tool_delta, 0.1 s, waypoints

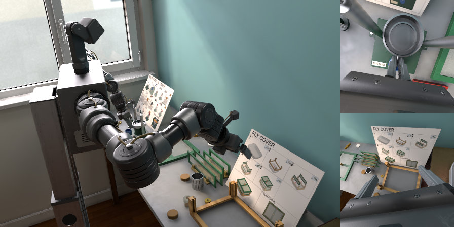R 176 618 1023, 43 75 51, 76 0 -65, 110. L -324 924 1904, 24 97 11, 43 0 -90, 8. Base. Camera 1002, -3 41 91, 100 7 0

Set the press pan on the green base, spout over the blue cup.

R499500500 L500500500500501500512 B500500500
